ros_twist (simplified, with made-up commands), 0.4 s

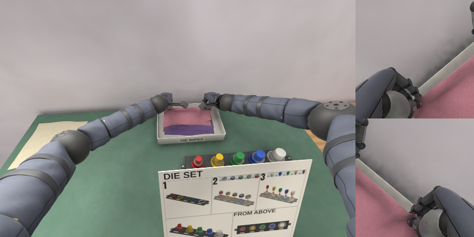R 731 -149 77, 23 9 -97, 95 21 24, 0, tips 18 45 122, 21 57 126, 4 51 124, -13 49 122, -28 51 109. L 724 43 82, 24 -5 -97, -97 7 -25, 0, tips 17 -45 122, 21 -56 126, 2 -49 125, -13 -47 122, -28 -49 109. Base. Head 0 48. Camera 129 0 663, 67 0 -74, 0 -100 0

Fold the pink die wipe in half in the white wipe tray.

right_twist: {linear: {x: 0.007, y: 0.001, z: -0.005}, angular: {x: 0.00, y: -0.02, z: 0.00}}
right_gripper: {position: 0.000}
right_thumb: {thumb_x: 0.000, thumb_y: 0.000, thumb_z: 0.000}
right_index: {index_x: 0.000, index_y: 0.000, index_z: 0.000}
right_middle: {middle_x: 0.000, middle_y: 0.000, middle_z: 0.000}
right_ring: {ring_x: 0.000, ring_y: 0.000, ring_z: 0.000}
right_little: {little_x: 0.000, little_y: 0.000, little_z: 0.000}
left_twist: {linear: {x: 0.008, y: 0.000, z: -0.003}, angular: {x: 0.00, y: -0.01, z: 0.01}}
left_gripper: {position: 0.000}
left_thumb: {thumb_x: 0.000, thumb_y: 0.000, thumb_z: 0.000}
left_index: {index_x: 0.000, index_y: 0.000, index_z: 0.000}
left_middle: {middle_x: 0.000, middle_y: 0.000, middle_z: 0.000}
left_ring: {ring_x: 0.000, ring_y: 0.000, ring_z: 0.000}
left_little: {little_x: 0.000, little_y: 0.000, little_z: 0.000}
cmd_vel: {linear: {x: 0.000, y: 0.000}, angular: {z: 0.000}}
head: {pan: 0.00, tilt: 0.00}
